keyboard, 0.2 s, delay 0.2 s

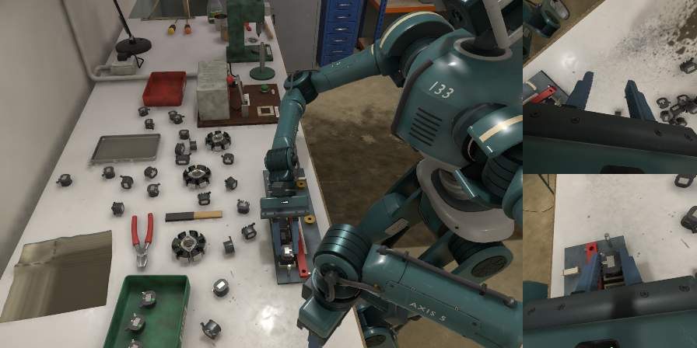R 55 718 537, 6 63 -78, -100 -1 -8, 29. L 101 606 288, 0 100 0, -65 0 -76, 49. Base. Camera 1568, 0 67 74, 100 1 0

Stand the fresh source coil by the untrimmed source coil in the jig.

R> a1 f3 s2 x29
